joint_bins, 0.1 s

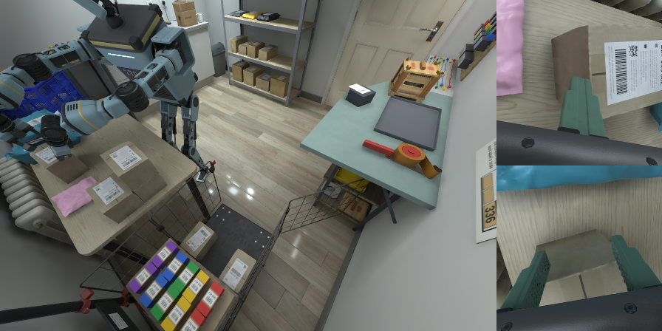R joints 111 24 -104 43 102 -90 119, 622 -297 888, -21 -2 -98, -96 19 20, 66. L joints 103 5 -89 51 -84 52 -161, 660 -59 900, 22 -51 -83, -43 -81 39, 0. Torso joints 435. Base. Camera 865 957 1490, -59 -23 -77, -35 94 -2

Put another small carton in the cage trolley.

124 126 129 125 127 130 126 152 125 127 128 125 128 126 125 1 128 128 128 128
